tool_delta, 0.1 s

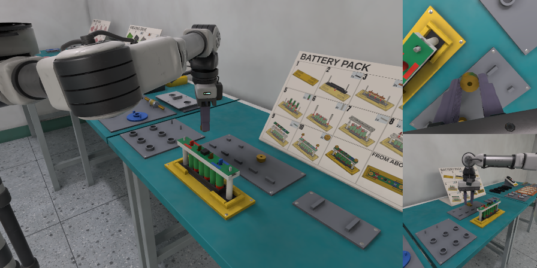R 6 311 681, 0 100 0, -9 0 100, 25. Base. Camera 409, -1 45 89, 100 1 0

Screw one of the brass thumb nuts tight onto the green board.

R514487492501501466494 B500500500
